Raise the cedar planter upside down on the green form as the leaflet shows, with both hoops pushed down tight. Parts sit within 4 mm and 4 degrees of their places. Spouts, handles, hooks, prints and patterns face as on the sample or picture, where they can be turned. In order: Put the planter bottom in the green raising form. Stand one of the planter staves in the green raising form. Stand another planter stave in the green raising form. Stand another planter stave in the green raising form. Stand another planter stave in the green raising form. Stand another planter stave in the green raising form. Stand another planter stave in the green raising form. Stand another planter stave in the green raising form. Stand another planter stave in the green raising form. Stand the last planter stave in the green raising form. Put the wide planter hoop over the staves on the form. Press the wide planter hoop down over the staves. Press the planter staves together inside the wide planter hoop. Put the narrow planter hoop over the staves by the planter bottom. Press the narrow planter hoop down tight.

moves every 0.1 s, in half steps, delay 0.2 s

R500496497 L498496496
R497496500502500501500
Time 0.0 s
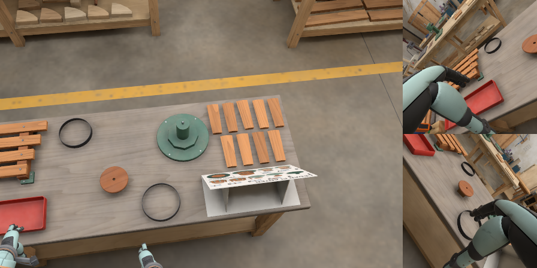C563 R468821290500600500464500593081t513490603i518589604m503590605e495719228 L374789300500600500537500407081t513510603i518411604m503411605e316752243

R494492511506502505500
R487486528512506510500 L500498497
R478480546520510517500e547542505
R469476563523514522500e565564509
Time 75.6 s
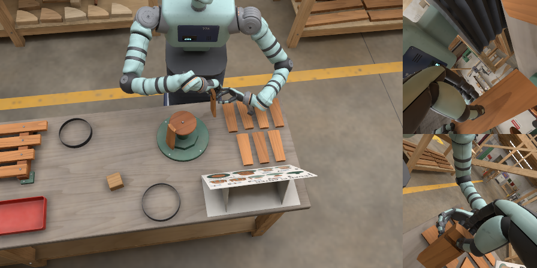C563 R530833472517598505593482533010t513526604i518549605m504548605e438823477 L539852476408510462539503408015t513475605i517453606m503442606e622857533

R514500439501532498500 L506500499527480486500t500494499
R512500435503536497500 L504500498527480486500t500494499
R511500434503538497500 L504500501525480485500t499495500
R506498435501538498500 L504500501525480485500
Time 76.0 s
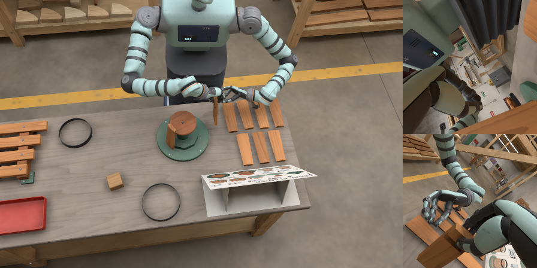C563 R533834459519598503597481511010t513526604i518549605m504548605e439823476 L542853476417529452553516417006t513469605i517459605m503442606e627853537

R502498437500538497500 L504500498525480485500t500496499m500501499
R494498438500538497500 L503500497525480485500i500501499m500503499
R488498439500538497500 L503500500527480486500t501496498m500503499e523460491
R481496441500538497500 L503502500527480486500
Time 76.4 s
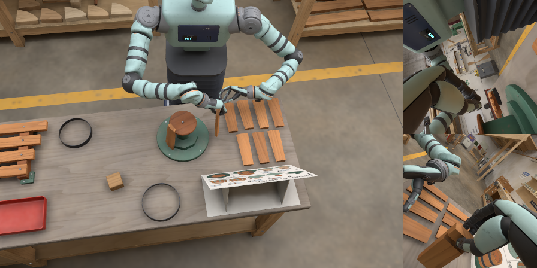C563 R534834444521598499596479483010t513526604i518549605m504548605e440822476 L543855475429548448568524430003t512467605i517459605m503443605e632846537

R476496441500538497500 L503502497525480485500t501496499
R472496446500538497500 L503500497525480485500m500501500
R468498451500536497500 L504500498525480485500t501497500i500499501m500502501
R464496455500536497500e486506504 L504500498525480485500t501496500m500504501
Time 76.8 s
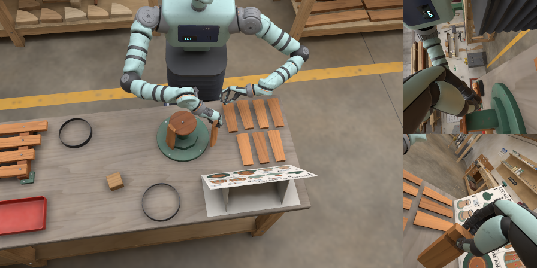C563 R529834430522597494587478456010t513526604i518549605m504548605e438820476 L545856474444566450580528447002t512467605i517460605m503445605e637837534

R461496460500538497500 L504500495528480484500m500504500
R458496463500538497500 L503500497528480484500m500506500
R457496467500536497500 L503500497525480485500m500505500
R453498472498536499500 L504502495525480485500m500505500
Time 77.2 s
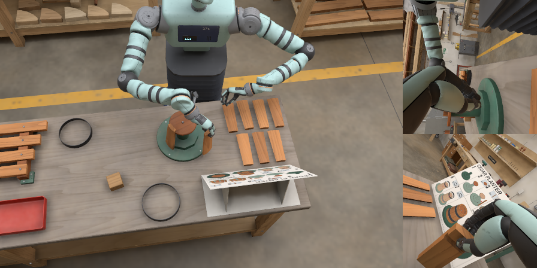C563 R521834421521597488571477433010t513526604i518549605m504548605e435821477 L547858473461582458590526466000t512466605i518457606m503450605e639827529

R452498476498536499500 L504502495527480486500m500506500
R451498478498538499500 L504504495527480486500t500496499m500501499
R450498482498538499500 L504504495525480485500t500495498i500504499m500500499
R450498485500536500500 L505504497527480483500i500503499
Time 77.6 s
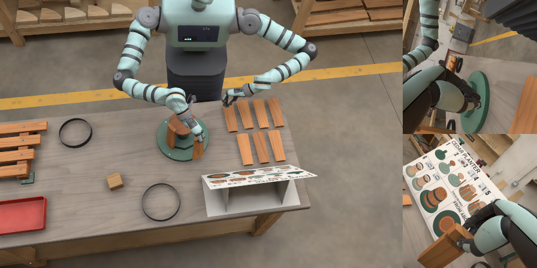C563 R510834414518597482549475416010t513526604i518549605m504548605e430820478 L548859472476593471597520486000t512465605i518457606m503456605e639820523

R449500489500536500500 L507506495528480484500t501496499i500504499
R450502495500536500500 L508510494527480486500
R452504499500536500500 L509514495525480485500
R457506509500536500500 L511522496521484487500
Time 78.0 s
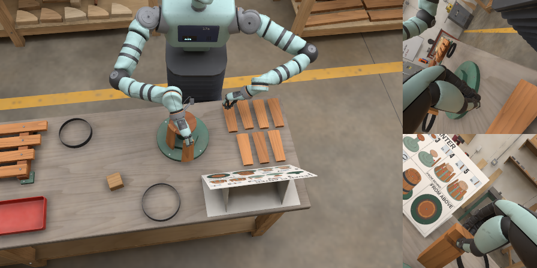C563 R499835411513597478524475406010t513526604i518549605m504548605e426821479 L550862471491599488599509504000t512464605i518458606m503455605e636816517

R464508519500536500500 L514528496515490491500
R476512532500532500500 L513520497507494495500
R490514541499526502500
R497508532500516503500t502515495i499490496 L500498503
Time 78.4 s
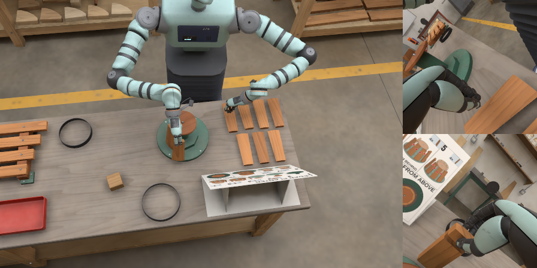C563 R491838415508597475498475403010t513526604i518549605m504548605e424823481 L554868470499600500599501514000t512464605i518457606m503455605e635817515

R499500514502506501500 L499498502500500500500
R499498504 L499498502
hold
hold
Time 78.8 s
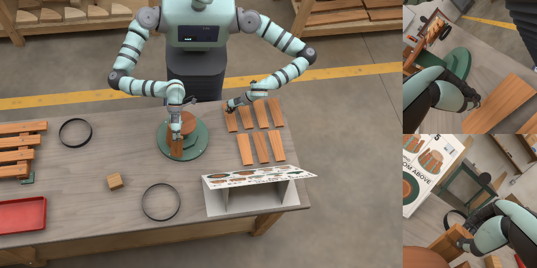C563 R491839419505597474491475404010t513526604i518549605m504548605e424824481 L554868470499600500599501514000t512464605i518457606m503455605e635817515

hold
Lt501497499i499502499
hold
Li500502499
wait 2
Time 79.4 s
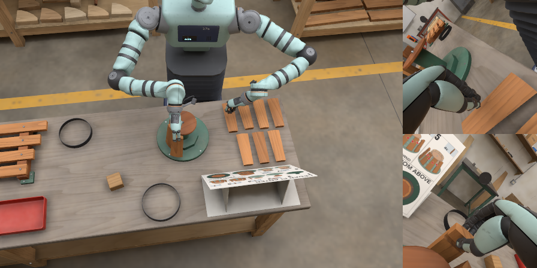C563 R491839419505597475491475404010t513526604i518549605m504548605e424824481 L554868470499600500599501514000t512465605i518459605m503455605e635817515

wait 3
Lt501497498
Li500499500
Lt501496498i500500499
hold
R499498507503502497500 Lt500501500i501495501m500496501
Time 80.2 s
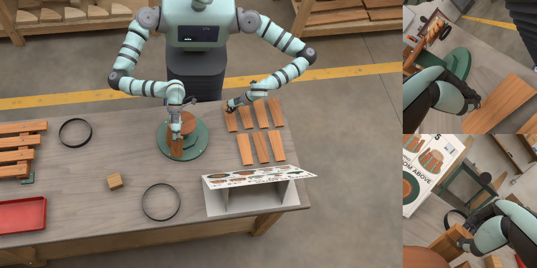C563 R491839419505597475491475404010t513526604i518549605m504548605e424824481 L554868470499600500599501514000t512466604i518459605m503455605e635817515

R501502511505506494500 Lt500516502i502481503m500483502
R503502513508506494500 Lt500530501i503468502m500473501
R503502513508506494500 Lt501530500i501468500
R501502514507504495500 Lt501520498i498477497m500484498
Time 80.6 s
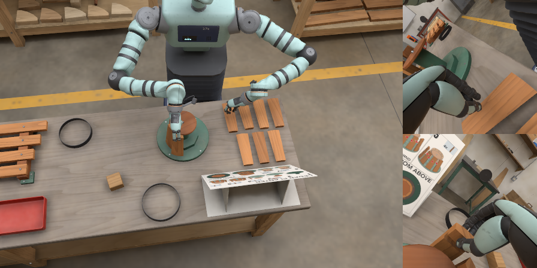C563 R491840420507597478488479403010t513526604i518549605m504548605e425825481 L554868470499600500599501514024t511479606i520445608m503440607e635817515

R500502516505502497500t503515495m500495498 Lt501509498i498488497m500492499
R500500516 Lt500503499
R499500514500500500500 Lt500501500i499499498m500499500
R498500512499500502500
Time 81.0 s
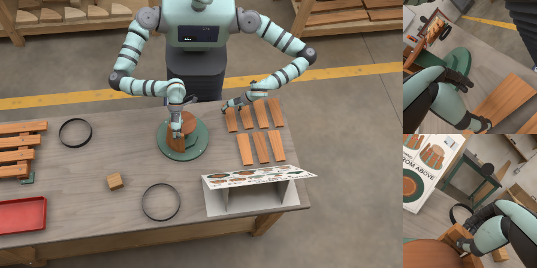C563 R492841423510598482485483403010t514525604i518549605m504548605e425825481 L554868470499600500599501514061t512498604i518424606m503424605e635817515

R501498511496500502500t502514496 Lt500499500
R501498511t501506498i499496498m500498499
R499498507497500500500t500499500i500501500m500501500
R498498506
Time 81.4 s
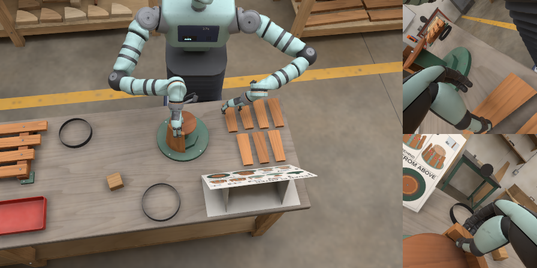C563 R492842425509597480485481403011t514525604i518549605m504548605e424826482 L554868470499600500599501514061t512497604i517424605m503424605e635817515

Rt500499500i500502500m500502500
Rt500498500i500502500m500503500
R499496502t500496500i500504500m500504500
R499484504t500493500i500508500m500510500
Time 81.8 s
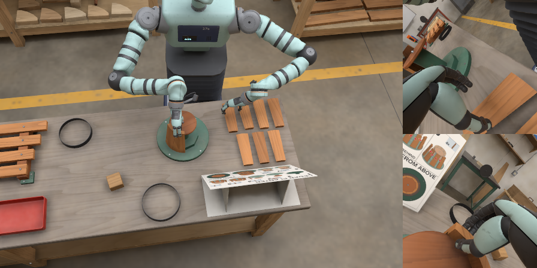C563 R492842425509597479485480403015t514523604i518551605m504550605e424826482 L554868470499600500599501514060t512497604i517424605m503424605e635817515

R496468507t499496500
R498460512497494500500t499499500i500505500 L499510502
R503460515496486499500 L497530503
R504472511498486499500i499501500 L497528503
